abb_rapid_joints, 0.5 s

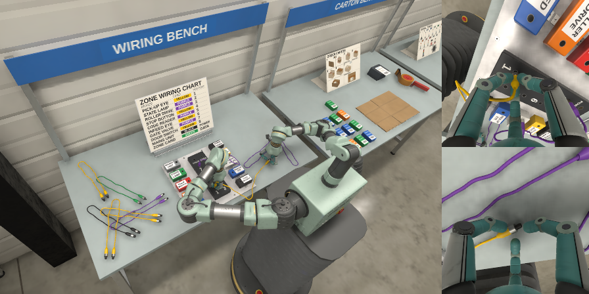R joints 65 37 -77 118 -149 120 -7, 416 -149 14, -1 0 -100, -72 -69 0, 30, tips 0 -23 133, 19 12 133, -20 12 133. L joints 75 54 -76 121 -137 120 84, 412 257 84, -3 1 -100, 52 86 -1, 9, tips 0 12 147, 10 -6 147, -11 -7 146. Torso joints 377. Base. Camera -163 764 1332, 48 -42 -77, -58 -81 9
T_ROB_R: MoveAbsJ [65.3,37.0,-76.9,117.8,-149.1,119.8,-7.3], vmax, fine, tool0;
T_ROB_R: g_MoveTo 30.1;
T_ROB_R: Set_thumb [0.0,-23.3,132.8];
T_ROB_R: Set_index [19.5,11.6,132.5];
T_ROB_R: Set_middle [-20.1,11.6,132.8];
T_ROB_L: MoveAbsJ [74.8,53.8,-75.7,121.0,-136.5,120.1,83.7], vmax, fine, tool0;
T_ROB_L: g_MoveTo 8.6;
T_ROB_L: Set_thumb [0.0,11.8,146.8];
T_ROB_L: Set_index [10.4,-6.2,147.3];
T_ROB_L: Set_middle [-11.0,-7.0,146.2];
Set_torso [376.8];
Set_base [0.0,0.0,0.0];

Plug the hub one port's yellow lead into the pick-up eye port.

T_ROB_R: MoveAbsJ [63.9,36.9,-77.4,116.7,-150.0,118.1,-7.2], vmax, fine, tool0;
T_ROB_R: g_MoveTo 20.5;
T_ROB_R: Set_thumb [0.0,-18.2,131.8];
T_ROB_R: Set_index [13.9,8.4,131.2];
T_ROB_R: Set_middle [-13.8,7.8,131.4];
T_ROB_L: MoveAbsJ [72.0,53.7,-76.3,120.2,-137.9,117.6,84.3], vmax, fine, tool0;
T_ROB_L: g_MoveTo 0.0;
T_ROB_L: Set_thumb [0.0,-4.3,137.7];
T_ROB_L: Set_index [-10.6,6.3,132.7];
T_ROB_L: Set_middle [8.1,4.4,133.6];
Set_base [0.0,-0.2,0.0];
